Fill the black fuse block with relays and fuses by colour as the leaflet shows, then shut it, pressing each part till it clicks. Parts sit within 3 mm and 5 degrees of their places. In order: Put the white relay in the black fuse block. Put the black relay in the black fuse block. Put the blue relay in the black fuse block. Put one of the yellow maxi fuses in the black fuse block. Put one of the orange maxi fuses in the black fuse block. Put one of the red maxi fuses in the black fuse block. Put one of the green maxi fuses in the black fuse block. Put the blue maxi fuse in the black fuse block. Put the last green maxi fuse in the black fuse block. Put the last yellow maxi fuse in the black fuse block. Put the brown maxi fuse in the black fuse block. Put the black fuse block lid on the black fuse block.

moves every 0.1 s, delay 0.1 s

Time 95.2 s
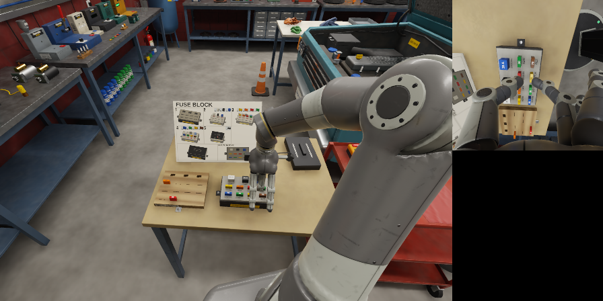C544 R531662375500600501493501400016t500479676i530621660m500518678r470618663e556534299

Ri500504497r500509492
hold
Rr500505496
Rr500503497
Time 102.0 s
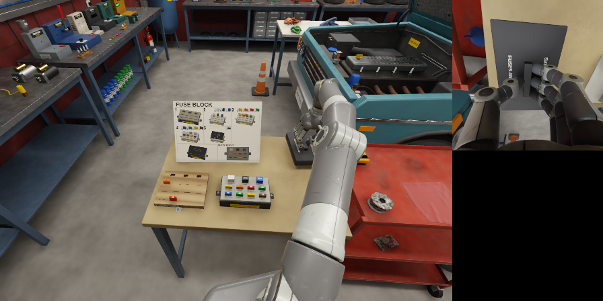C544 R597671443495600500400495498010t500482676i530516678m500515678r470515678e572591349

R481476485499491500500e501466483
R474490478499484500500
R467497474500480500500
R463498471500479500500
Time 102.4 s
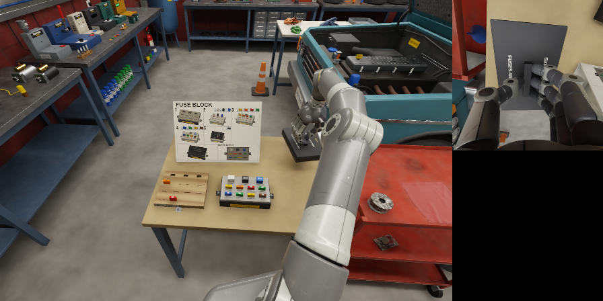C544 R588661436495600499402495479010t500482676i530516678m500515678r470515678e572572339

R460498468499478501500
R459499467499478501500
R459499467499477500500
R459499467499477500500
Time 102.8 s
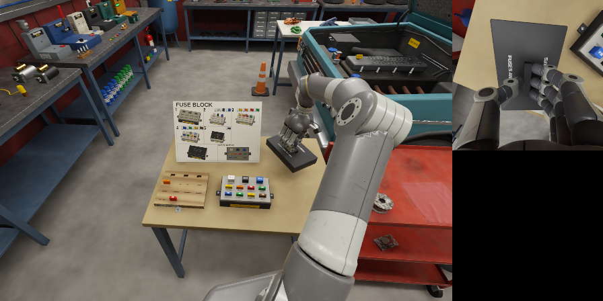C544 R573661423496600498413495452010t500482676i530516678m500515678r470515678e570560331

R459499468499478501500
R459499468499478501500
R459499467500478501500
R459499467500478500500
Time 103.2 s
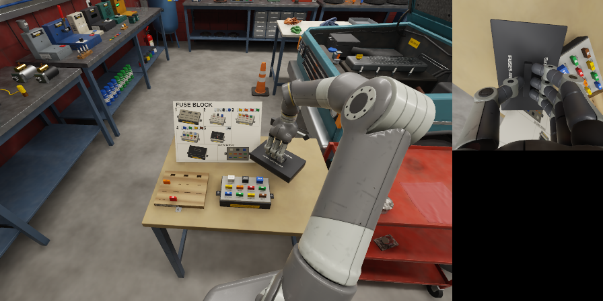C544 R552661407497600496438495422010t500482676i530516678m500515678r470515678e564547320

R459499468499477500500
R459499468499477500500
R461500469499477500500e492490487
R464500471499477501500
